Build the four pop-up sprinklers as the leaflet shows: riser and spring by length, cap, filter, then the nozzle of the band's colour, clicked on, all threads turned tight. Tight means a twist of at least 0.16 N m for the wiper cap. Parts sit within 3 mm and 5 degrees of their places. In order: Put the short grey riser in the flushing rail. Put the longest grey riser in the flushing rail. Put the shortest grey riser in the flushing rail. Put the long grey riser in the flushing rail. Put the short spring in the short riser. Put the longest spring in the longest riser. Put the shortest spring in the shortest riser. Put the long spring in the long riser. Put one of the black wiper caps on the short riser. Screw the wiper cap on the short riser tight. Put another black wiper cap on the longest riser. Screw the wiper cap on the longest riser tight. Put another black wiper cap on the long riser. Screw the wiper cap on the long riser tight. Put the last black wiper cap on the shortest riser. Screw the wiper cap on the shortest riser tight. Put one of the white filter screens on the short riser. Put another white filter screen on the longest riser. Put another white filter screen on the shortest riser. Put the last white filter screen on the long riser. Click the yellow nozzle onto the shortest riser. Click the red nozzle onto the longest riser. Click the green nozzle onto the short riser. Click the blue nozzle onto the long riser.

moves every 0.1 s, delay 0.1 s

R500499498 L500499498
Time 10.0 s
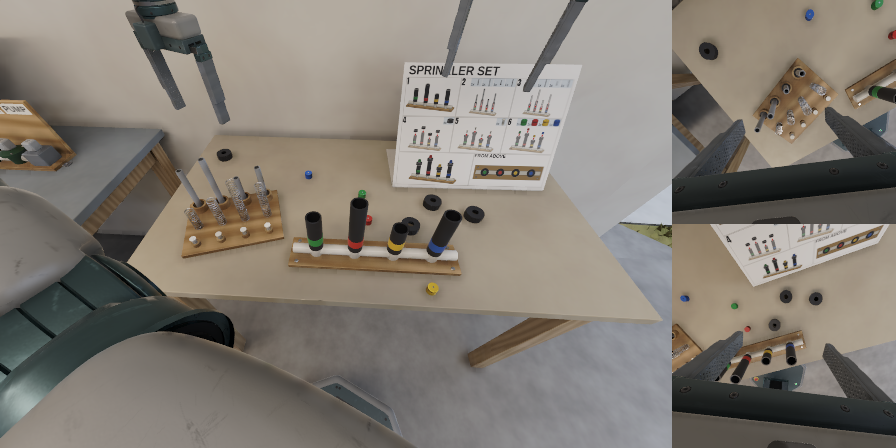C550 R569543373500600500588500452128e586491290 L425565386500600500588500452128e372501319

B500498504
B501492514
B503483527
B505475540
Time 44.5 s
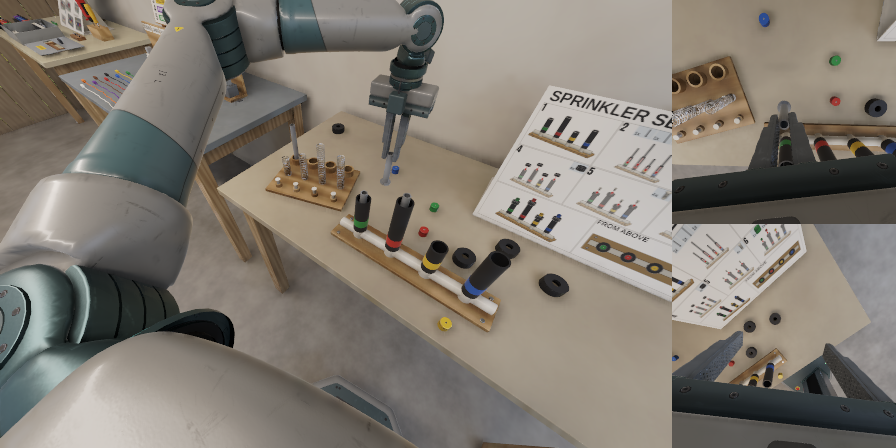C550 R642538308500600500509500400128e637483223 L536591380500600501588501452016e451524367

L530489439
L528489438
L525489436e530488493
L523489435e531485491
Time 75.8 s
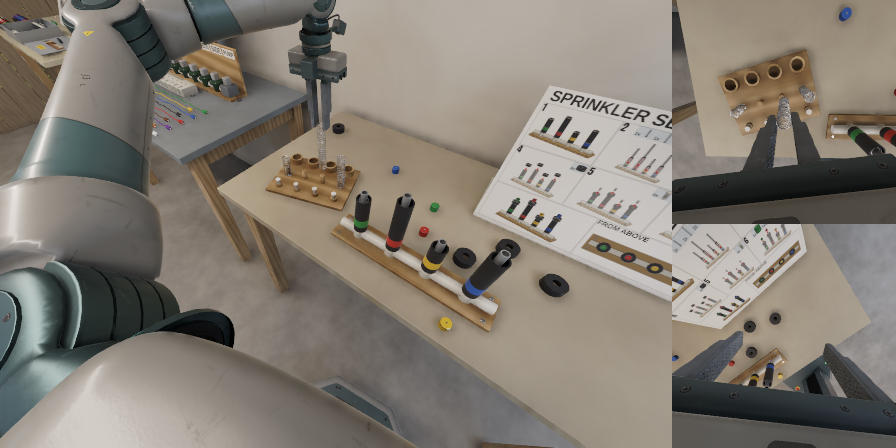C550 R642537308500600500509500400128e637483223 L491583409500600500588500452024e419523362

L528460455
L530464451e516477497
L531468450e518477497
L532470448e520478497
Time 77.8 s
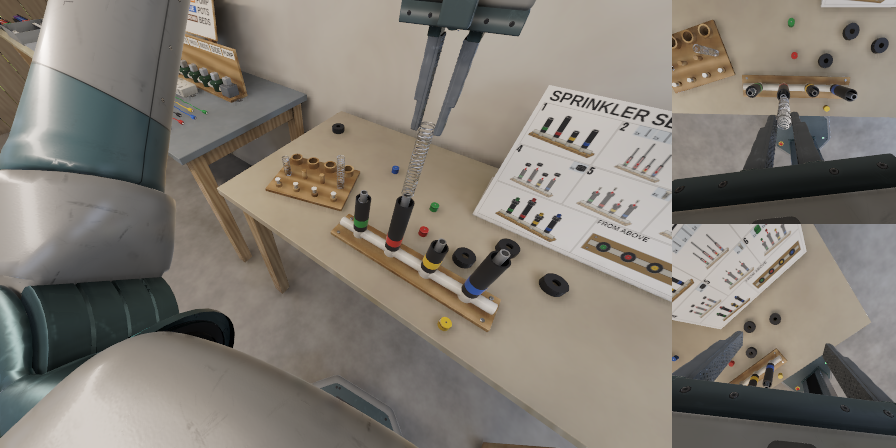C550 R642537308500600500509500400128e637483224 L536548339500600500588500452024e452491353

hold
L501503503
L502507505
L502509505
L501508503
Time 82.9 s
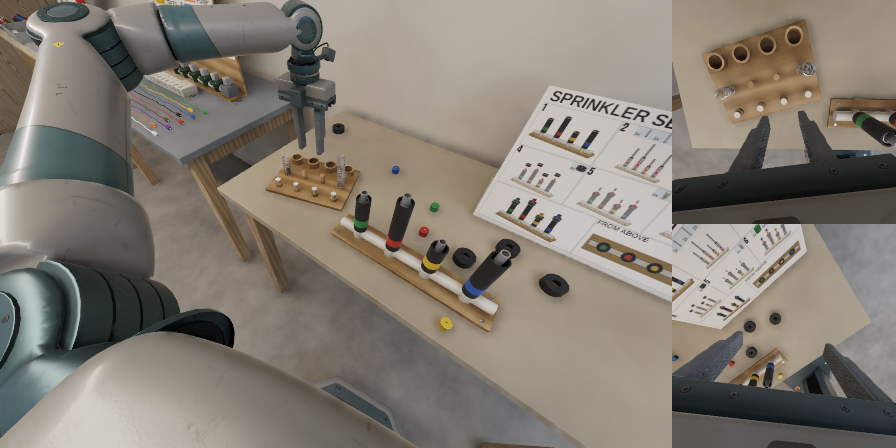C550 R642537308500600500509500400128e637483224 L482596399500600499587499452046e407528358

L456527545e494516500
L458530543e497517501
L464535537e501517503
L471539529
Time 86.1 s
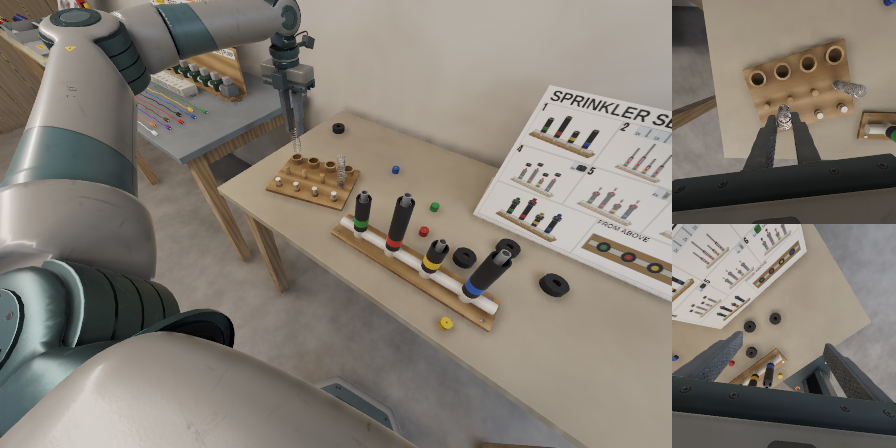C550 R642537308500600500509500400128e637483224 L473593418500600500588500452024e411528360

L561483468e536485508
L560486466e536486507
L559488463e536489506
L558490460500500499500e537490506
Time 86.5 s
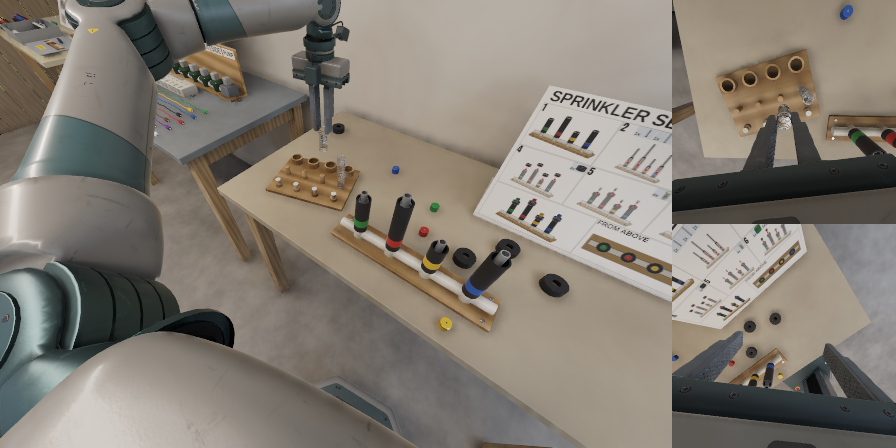C550 R642537308500600500509500400128e637483223 L494588408499600500588501452024e422523363

L556492458e538490505
L554493455e537491504
L551495452e537492503
L549495450e537490501
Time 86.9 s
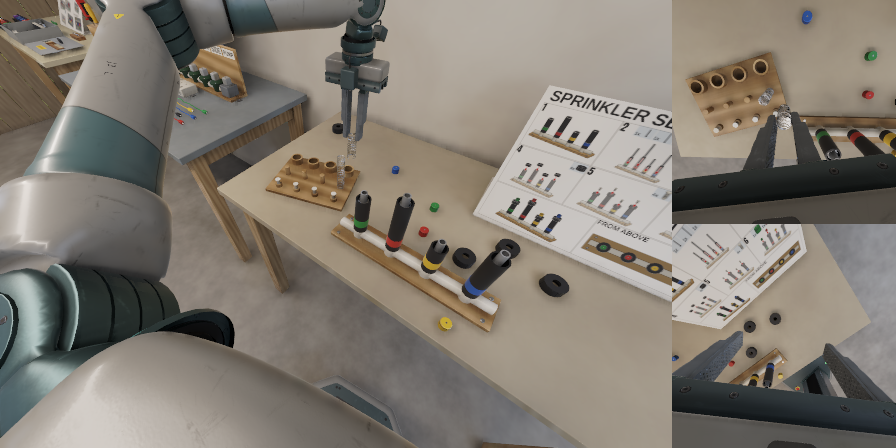C550 R642538308500600500509500400128e637483223 L514585394500600500588501452024e434519364

L546496447
L544497445
L541498443
L538499442
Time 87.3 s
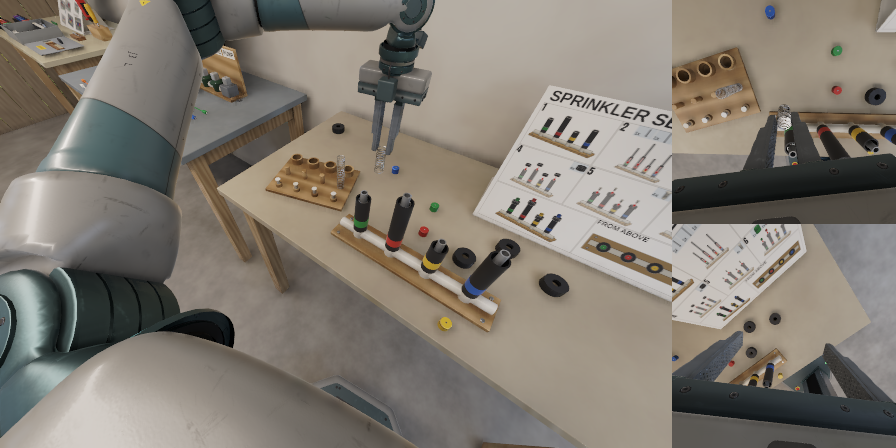C550 R642538308500600500509500400128e637483224 L530584377500600501588501452024e446515364

L535500439e538490495
L533500438
L530500436
L527501435
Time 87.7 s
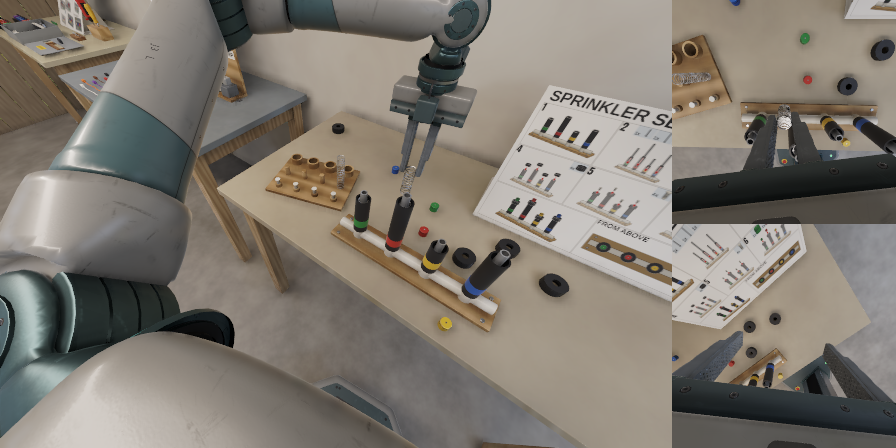C550 R642538308500600500509500400128e637483224 L544584354500600501588501452024e461511362

L524501435
L521502437e538490488
L516501446
L511501457
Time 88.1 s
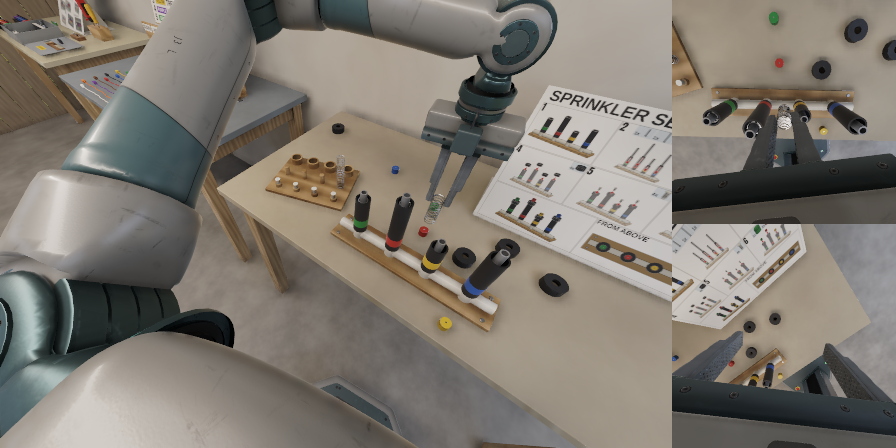C550 R642538308500600500509500400128e637483224 L552584334500600501588500452024e471508359

L505500474
L501500488
hold
hold
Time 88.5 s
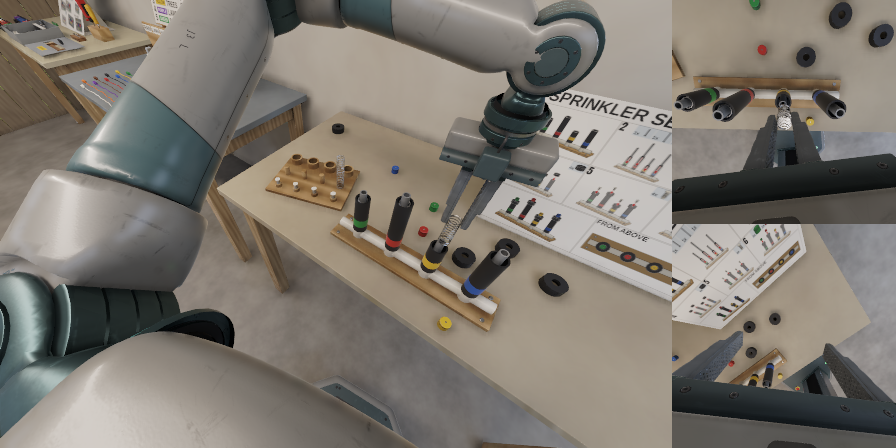C550 R641538308500600500509500400128e637483224 L555585323500600500588500452024e477506357

hold
hold
hold
hold
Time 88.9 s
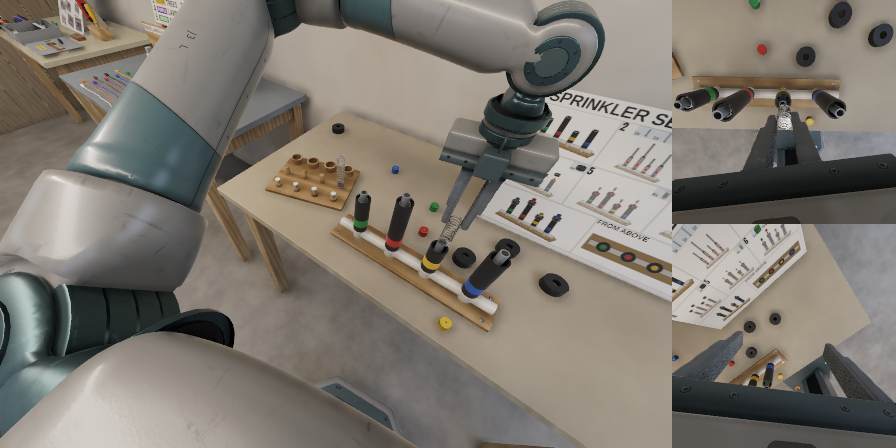C550 R642538308500600500509500400128e637483224 L555585323500600500588500452024e478506356

L498499501
hold
L498500500
hold
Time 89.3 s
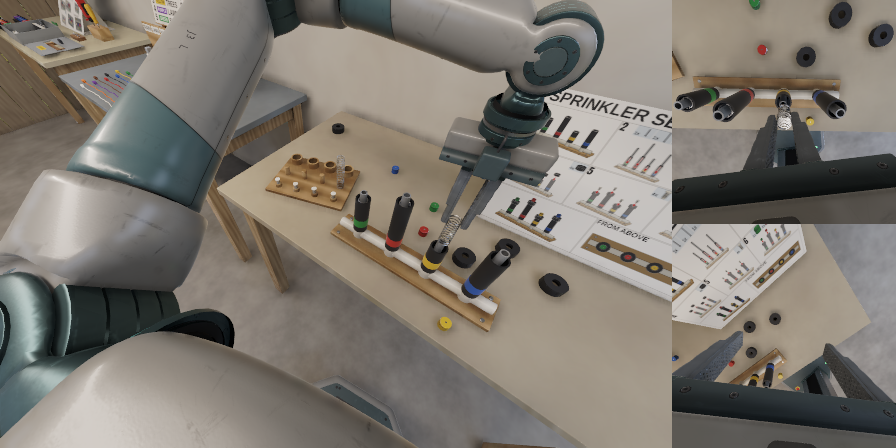C550 R642538308500600500509500400128e637483224 L555585324500600500588500452024e477506356

hold
hold
L500503503
L501506506
L501509506
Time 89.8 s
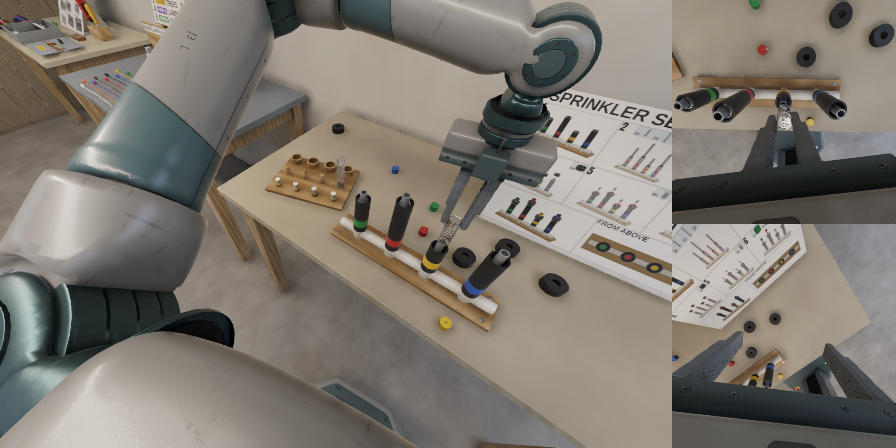C550 R642537308500600500509500400128e637483224 L555586324500600500588500452024e477506357

L500508503
hold
L499501499
hold
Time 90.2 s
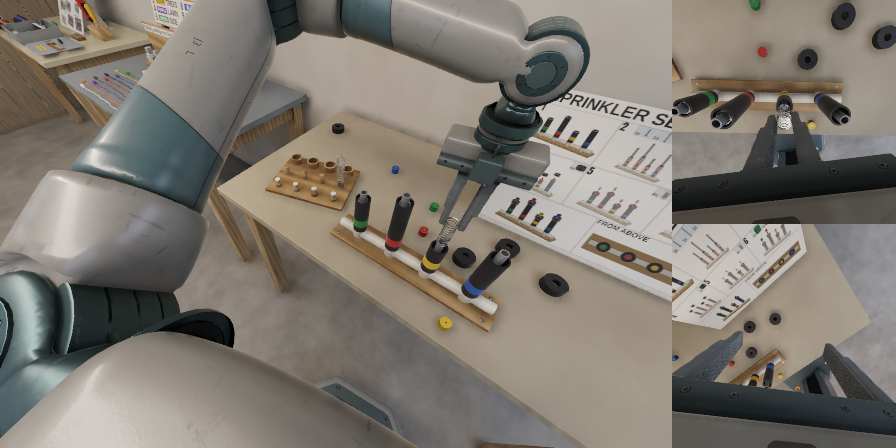C550 R642538308500600500509500400128e637483224 L556588325500600500588500452024e478508357

hold
hold
L499511499
L499523499
L498537499
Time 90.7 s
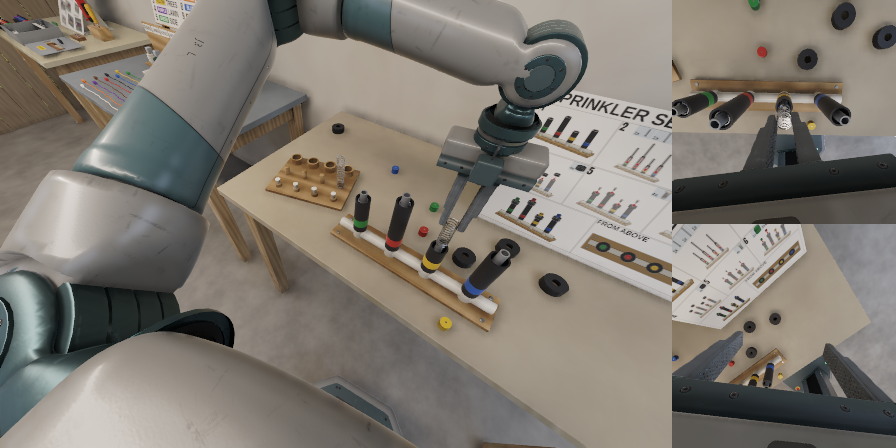C550 R642537308500600500509500400128e637483224 L556590325500600500588500452024e478509358

L499542500
L498540500e507521505
L499532499e506518504
L498519499
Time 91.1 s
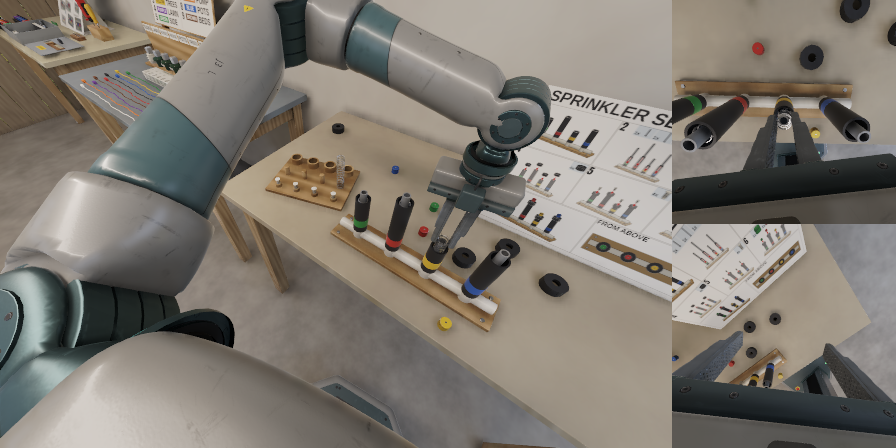C550 R642538308500600500509500400128e637483224 L556604325500600500588500452024e480516359

hold
hold
hold
L499499500
L499499500500500500516
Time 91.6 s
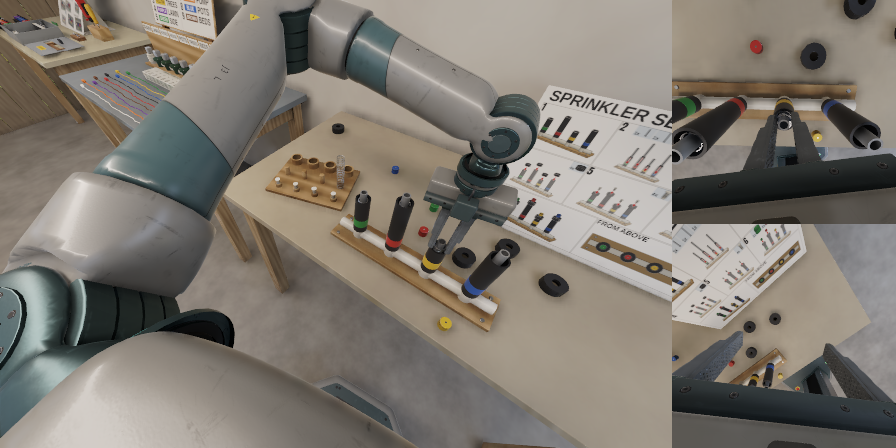C550 R641538308500600500509500400128e637483224 L556608325500600500588500452024e481519360

hold
hold
hold
L499497500
L499486500
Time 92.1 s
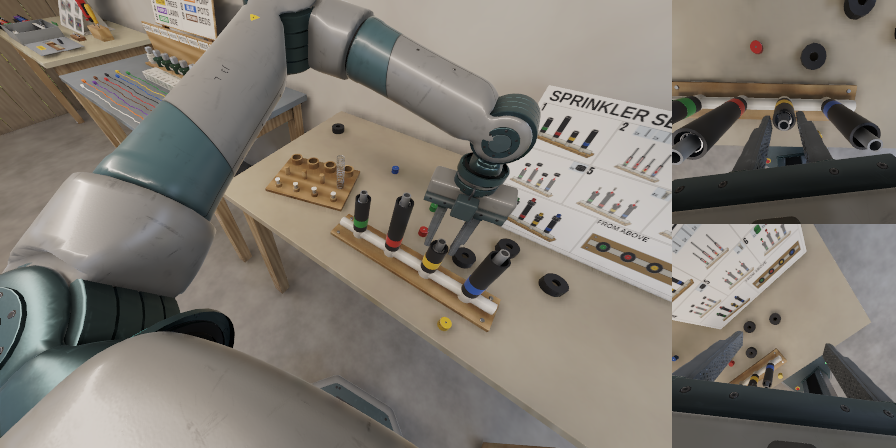C550 R642538308500600500509500400128e637483224 L556607325500600500588500452040e481519360

L499473501500500500506
L497460506
L495455514
L491459529
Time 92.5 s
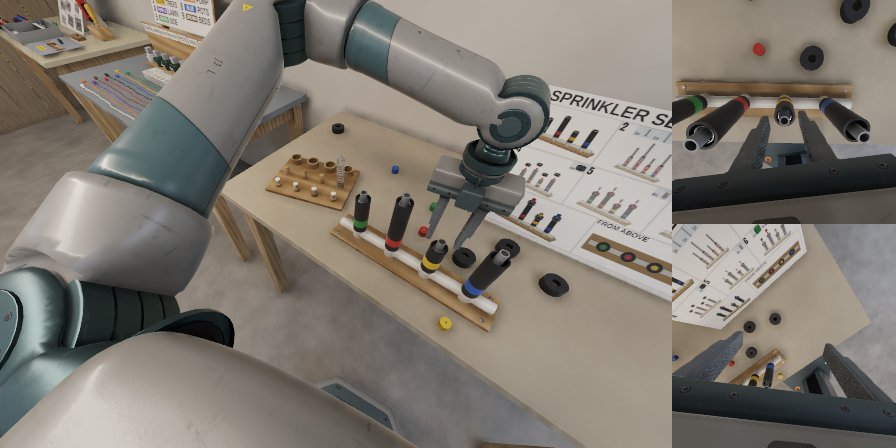C550 R641538308500600500509500400128e637483224 L556600326500600500588500452046e479515359

L488467543e473489503
L483478555
L480487560
L476495561
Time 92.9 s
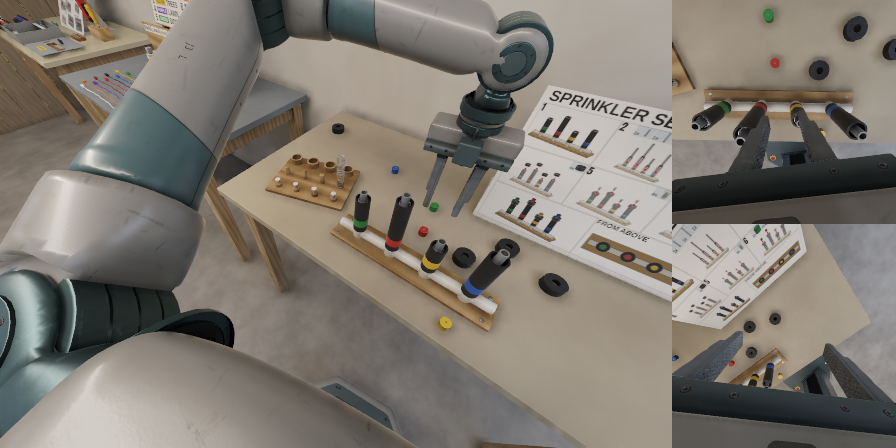C550 R641538308500600500509500400128e637483224 L553588339500600500588500452046e471510360

L473499561
L470502560
L467504558e469513507
L465507556e470513506
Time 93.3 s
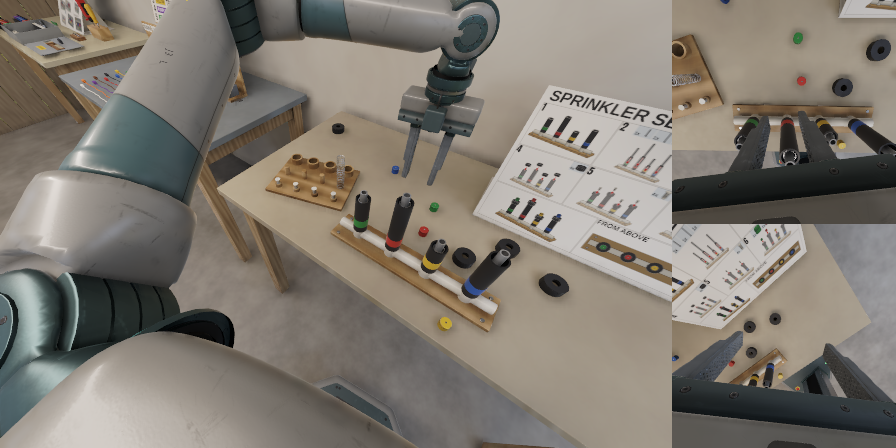C550 R642538308500600500509500400128e637483224 L544587360500600499588500452046e459515363

L462508554e471513505
L459510552e470514504
L457511550e469514503
L455512548e469514502
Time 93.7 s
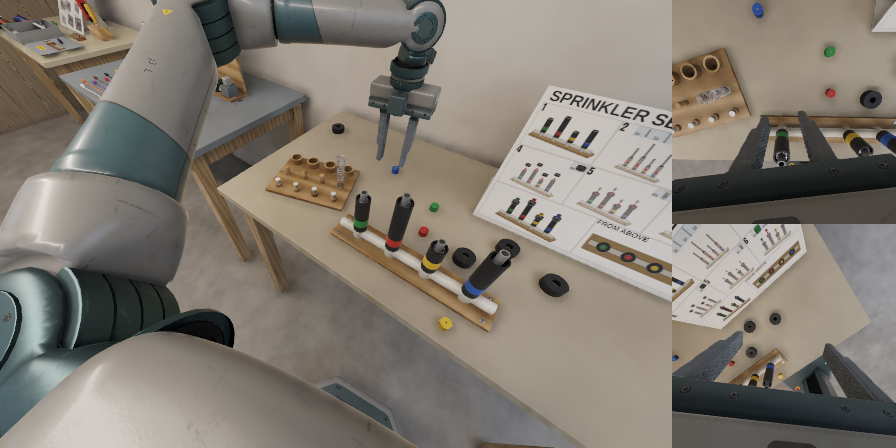C550 R642538308500600500509500400128e637483223 L532590379500600499588500452046e448519365

L454514546e471516502
L452517543e471516501
L452519539e472516500
L458522532
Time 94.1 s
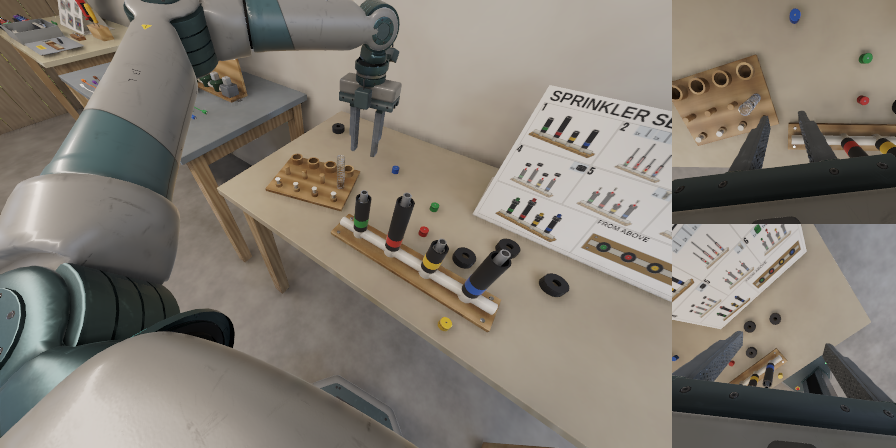C550 R642537308500600500509500400128e637483223 L515596397500600499588500452046e434525366

L466525524
L479527513
L490526506
L497518501
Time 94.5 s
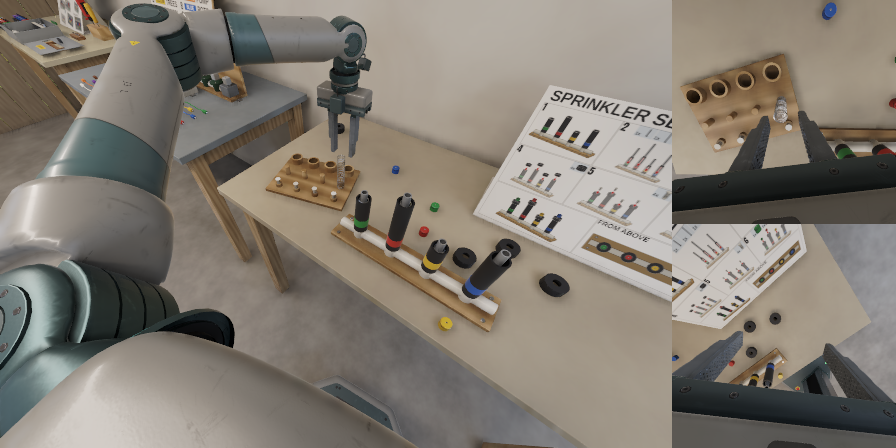C550 R642537308500600500509500400128e637483223 L505603405500600499588500452046e429529366

L500509499
hold
hold
hold
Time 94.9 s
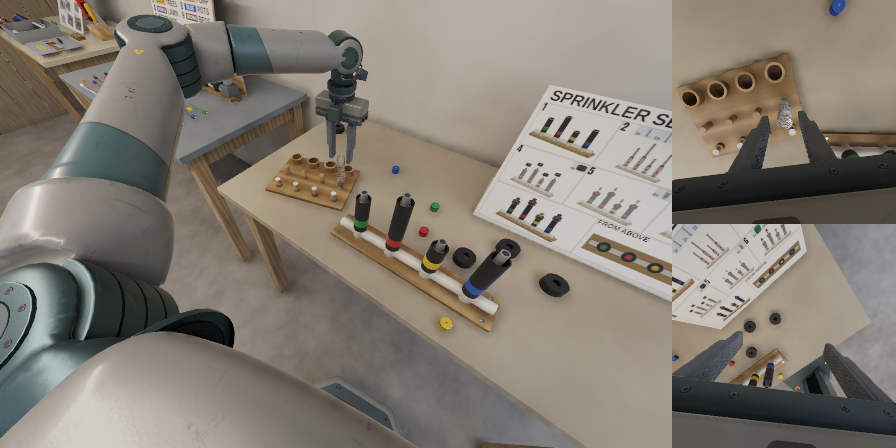C550 R642537308500600500509500400128e637483223 L504608405500600500588500452046e429532366

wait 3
L500499499
hold
hold
L500499499500500500460
L500499499500500500460
L500499499500500500460
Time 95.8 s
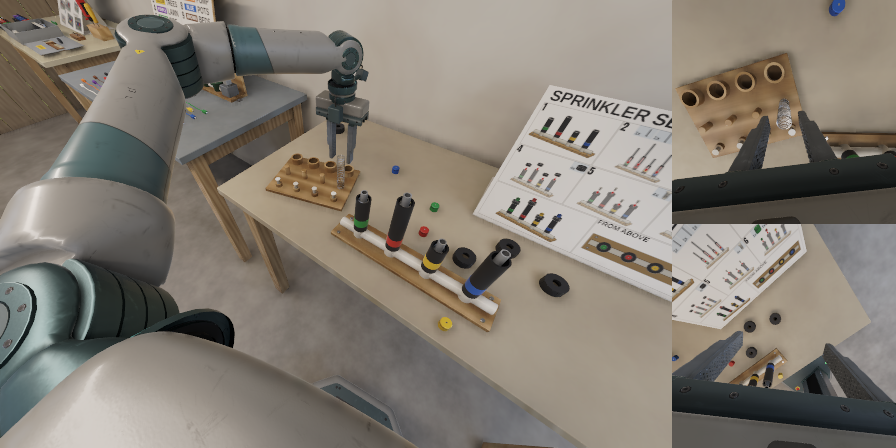C550 R642537308500600500509500400128e637483223 L504608405500600500588500452041e429532366

hold
L499491499
L499477499
L500463498e502482497
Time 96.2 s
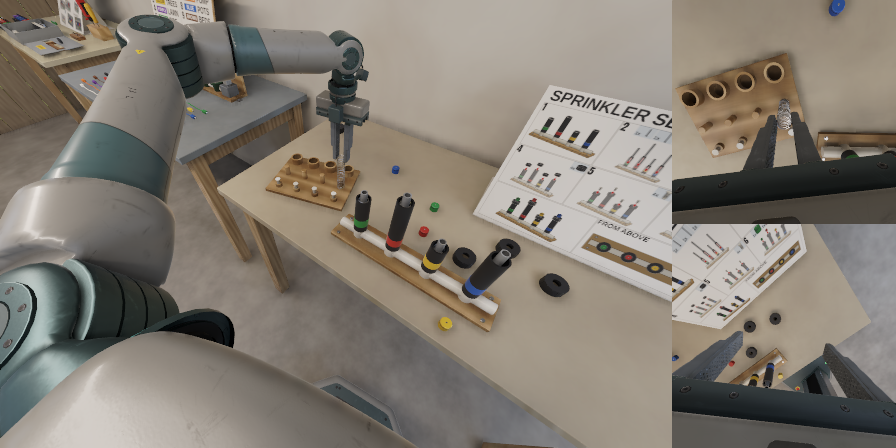C550 R642537308500600500509500400128e637483223 L504608405500600500588500452024e429532366

L500454497e503477496
L506452489
L514456478
L525462465
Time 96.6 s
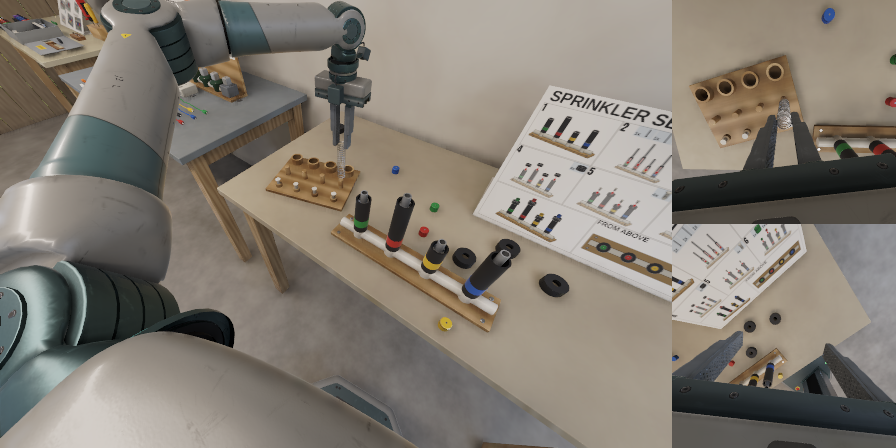C550 R642537308500600500509500400128e637483223 L505595405500600500588500452024e429525365

L532467455
L536470449e522479497
L538474446e525479497
L539476445e528478496
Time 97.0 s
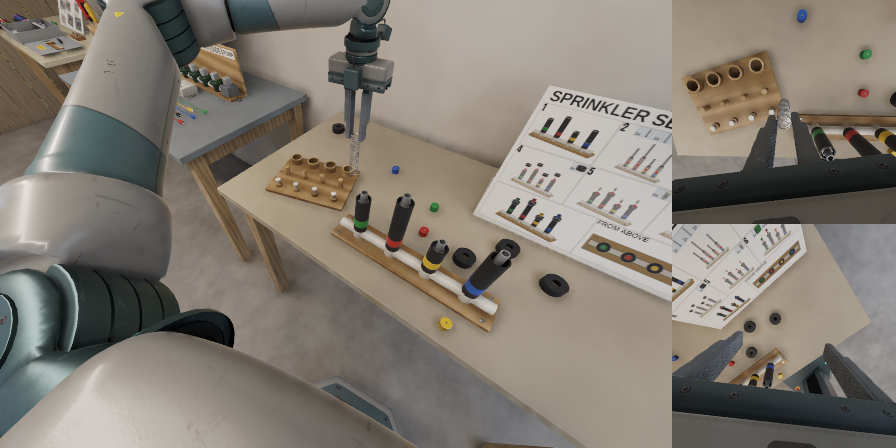C550 R642538308500600500509500400128e637483223 L515583391500600500588500452024e434518364

L539478444
L539479443
L539481444
L540481443
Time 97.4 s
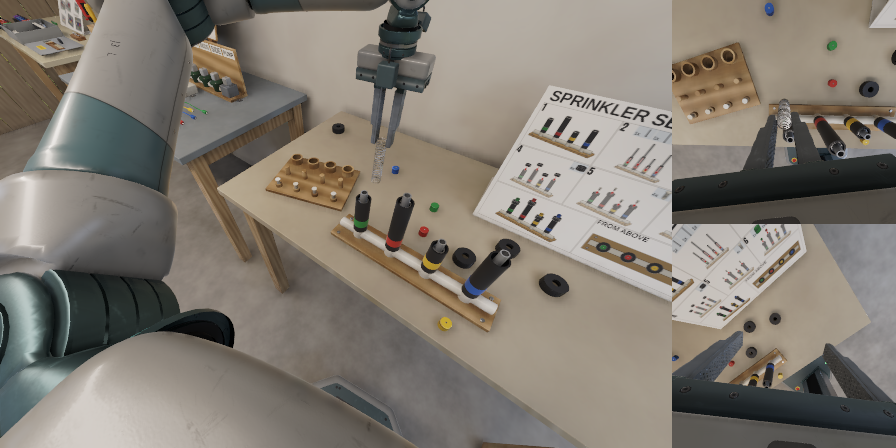C550 R642537308500600500509500400128e637483224 L528575372500600501588501452024e444510362

L540482444e541481491
L540483443e543480488
L539483443e544480486
L539485443e546483485
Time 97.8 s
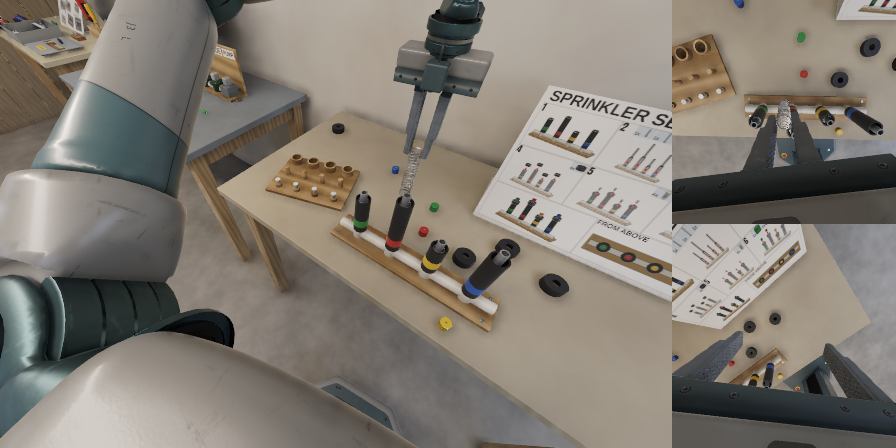C550 R642538308500600500509500400128e637483224 L542569353500600500588501452024e457503359

L539485443e547483483
L539486443
L539486443
L539487444
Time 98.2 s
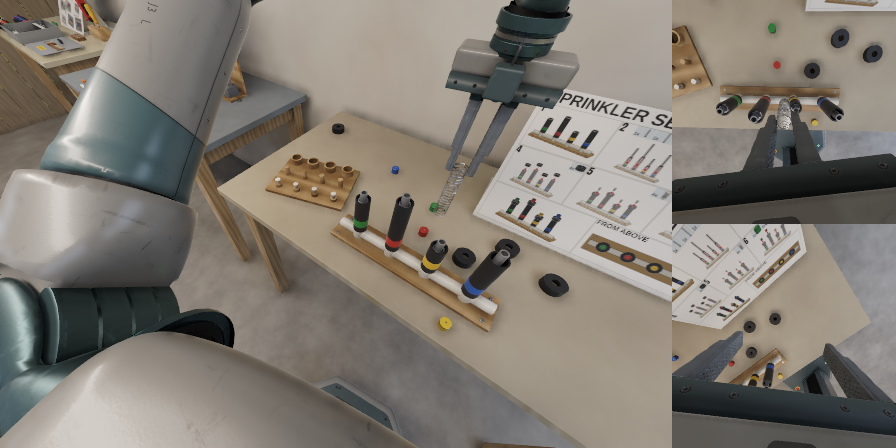C550 R642538308500600500509500400128e637483224 L556564334499600500588501452024e473496353

L539488444
L535492449e544490473
L528495458
L518498472
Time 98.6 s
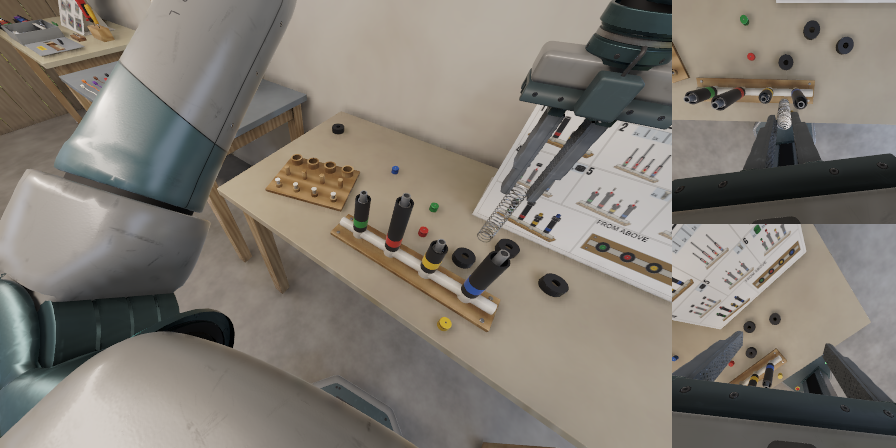C550 R641538308500600500509500400128e637483224 L569561315499600500588501452024e490492344

L509499485
hold
hold
hold
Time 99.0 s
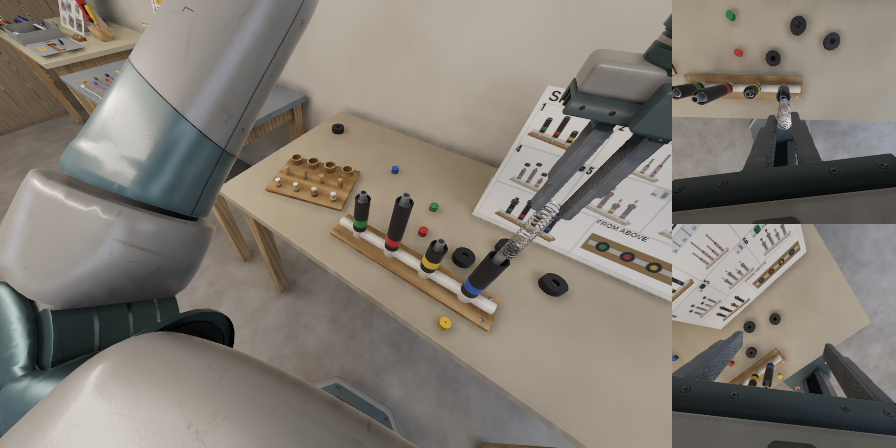C550 R641538309500600500509500400128e637483224 L574560308500600500588500452024e495491340

hold
hold
hold
L497499500
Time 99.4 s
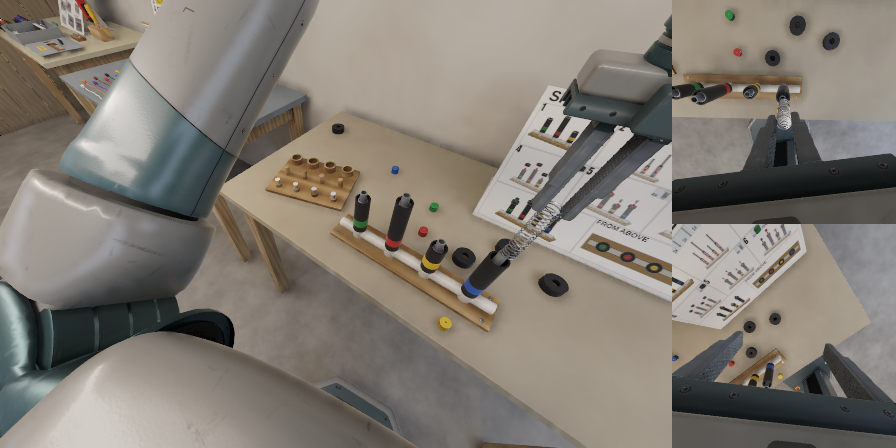C550 R641538308500600500509500400128e637483224 L574560308500600500588500452024e496491340

hold
hold
hold
hold
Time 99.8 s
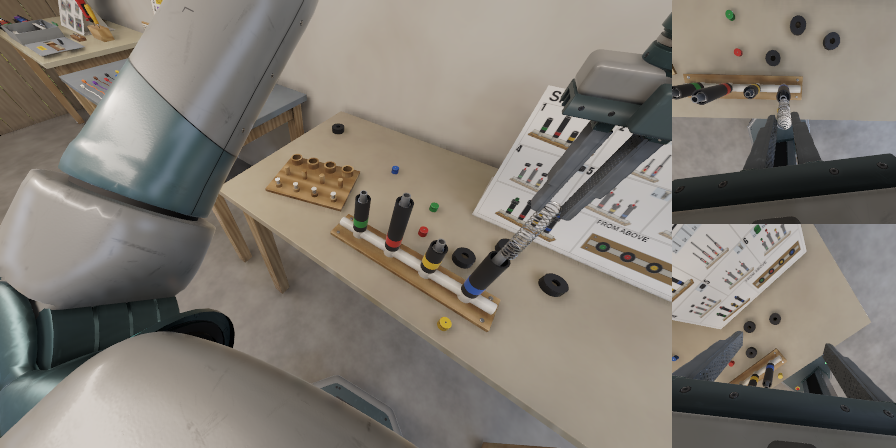C550 R641538308500600500509500400128e637483224 L574560308500600500588500452024e495491340

L500503503
L502506507
L502509507
L501508504
hold
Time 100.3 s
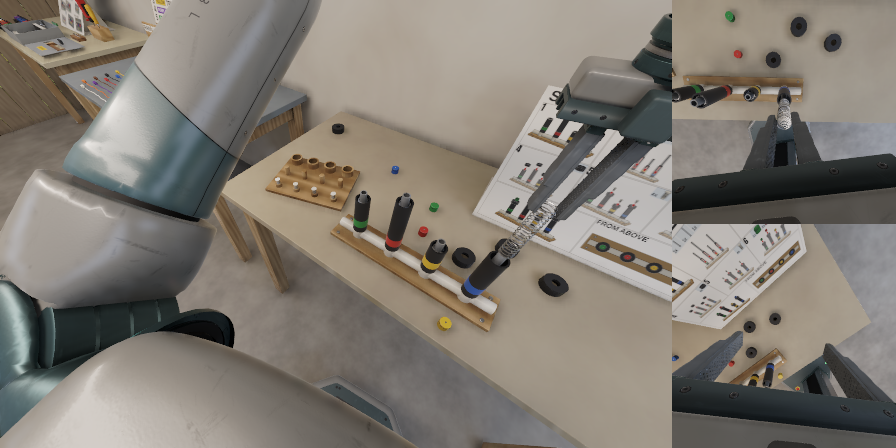C550 R641538308500600500509500400128e637483224 L575563310500600500588500452024e496492341

L498502499
hold
hold
hold
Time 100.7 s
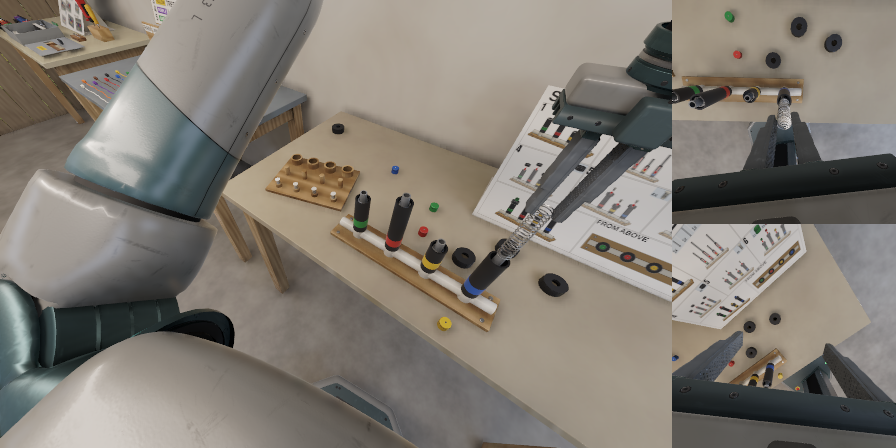C550 R641538308500600500509500400128e637483224 L575564310500600500588500452024e496493341

L499512500
L499526500
L499542499
L499549499e508523509
L498553499e508524509
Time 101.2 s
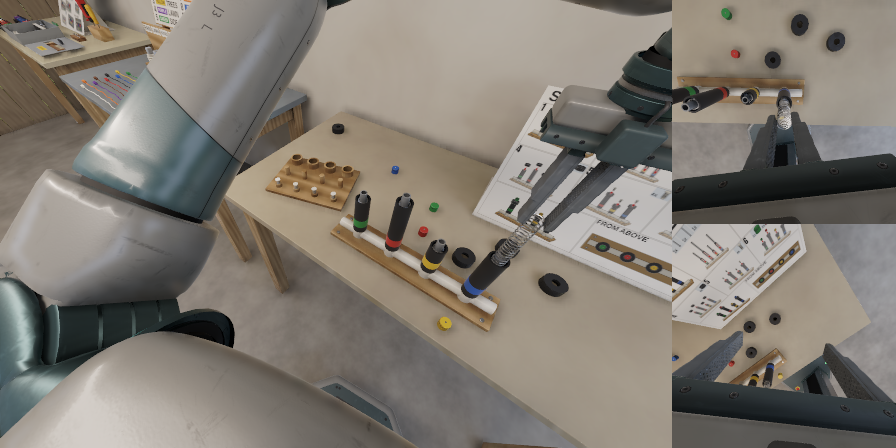C550 R641538308500600500509500400128e637483224 L575571310500600500588500452024e497497343

L498552500
L498546499
L498537499
L498523499
